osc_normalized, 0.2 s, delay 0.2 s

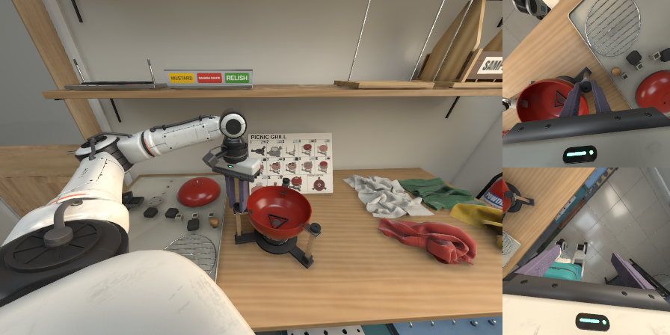R 336 -161 1258, 0 0 -100, 0 -100 0, 128. L 351 402 1020, 0 0 -100, -40 92 0, 27. Base. Head 50 30. Camera 128 69 1385, 56 66 -50, 77 -64 0

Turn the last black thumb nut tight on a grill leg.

[0.000, 0.000, 0.000, 0.000, 0.000, 0.000, -1.00, 0.000, 0.000, 0.000, 0.000, -0.002, 0.516, 0.34, 0.000, 0.000, 0.000, 0.000, 0.000]
